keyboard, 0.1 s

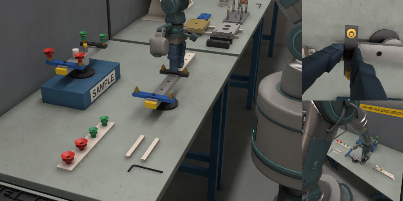R 78 642 1463, 0 100 -2, -56 -2 -83, 20. Base. Camera 744, -1 47 88, 100 1 0

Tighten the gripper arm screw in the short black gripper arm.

> w1 e3
